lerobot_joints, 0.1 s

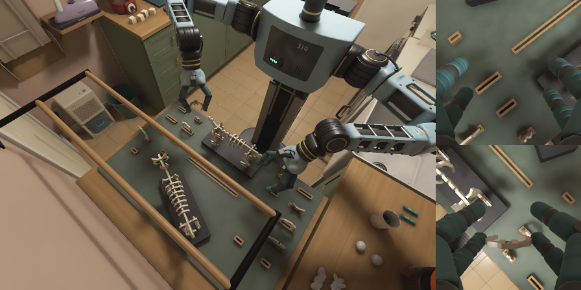R joints 114 69 -105 127 -84 62 -80, 452 -164 1102, 34 36 -87, 74 -68 0, 43, tips 19 -30 131, 19 30 131, -19 32 131, -19 -32 132. L joints 92 71 -91 126 -104 57 -70, 498 184 1067, 50 -32 -81, -61 -79 -7, 78, tips 19 47 131, 19 -47 131, -19 -47 131, -19 47 131. Torso joints 751. Base. Camera 778 194 1661, -39 -30 -87, -63 78 1
{"right_j1.pos": 114.5, "right_j2.pos": 69.3, "right_j3.pos": -105.3, "right_j4.pos": 126.9, "right_j5.pos": -84.0, "right_j6.pos": 61.9, "right_j7.pos": -79.7, "right_grip.pos": 39, "right_thumb_x.pos": 18.6, "right_thumb_y.pos": -30.0, "right_thumb_z.pos": 131.2, "right_index_x.pos": 18.6, "right_index_y.pos": 29.5, "right_index_z.pos": 131.3, "right_middle_x.pos": -18.6, "right_middle_y.pos": 32.5, "right_middle_z.pos": 131.5, "right_ring_x.pos": -18.6, "right_ring_y.pos": -32.0, "right_ring_z.pos": 131.7, "left_j1.pos": 92.1, "left_j2.pos": 70.9, "left_j3.pos": -91.0, "left_j4.pos": 125.6, "left_j5.pos": -104.4, "left_j6.pos": 57.1, "left_j7.pos": -70.0, "left_grip.pos": 70, "left_thumb_x.pos": 18.6, "left_thumb_y.pos": 47.1, "left_thumb_z.pos": 131.1, "left_index_x.pos": 18.6, "left_index_y.pos": -47.1, "left_index_z.pos": 131.1, "left_middle_x.pos": -18.6, "left_middle_y.pos": -47.5, "left_middle_z.pos": 131.4, "left_ring_x.pos": -18.6, "left_ring_y.pos": 47.4, "left_ring_z.pos": 131.5, "t1.pos": 751.4, "forward.pos": 0.0, "left.pos": 0.0, "turn_left.pos": 0.0}

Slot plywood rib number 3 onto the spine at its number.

{"right_j1.pos": 112.5, "right_j2.pos": 61.8, "right_j3.pos": -102.4, "right_j4.pos": 123.8, "right_j5.pos": -77.5, "right_j6.pos": 60.4, "right_j7.pos": -89.6, "right_grip.pos": 39, "right_thumb_x.pos": 18.6, "right_thumb_y.pos": -30.2, "right_thumb_z.pos": 131.2, "right_index_x.pos": 18.6, "right_index_y.pos": 29.9, "right_index_z.pos": 131.3, "right_middle_x.pos": -18.6, "right_middle_y.pos": 21.5, "right_middle_z.pos": 129.5, "right_ring_x.pos": -18.6, "right_ring_y.pos": -22.5, "right_ring_z.pos": 129.9, "left_j1.pos": 88.6, "left_j2.pos": 76.7, "left_j3.pos": -92.3, "left_j4.pos": 125.9, "left_j5.pos": -114.9, "left_j6.pos": 53.3, "left_j7.pos": -59.3, "left_grip.pos": 70, "left_thumb_x.pos": 18.6, "left_thumb_y.pos": 47.3, "left_thumb_z.pos": 131.1, "left_index_x.pos": 18.6, "left_index_y.pos": -47.5, "left_index_z.pos": 131.1, "left_middle_x.pos": -18.6, "left_middle_y.pos": -47.0, "left_middle_z.pos": 131.2, "left_ring_x.pos": -18.6, "left_ring_y.pos": 47.8, "left_ring_z.pos": 131.4, "t1.pos": 751.4, "forward.pos": 0.0, "left.pos": 0.1, "turn_left.pos": 0.0}
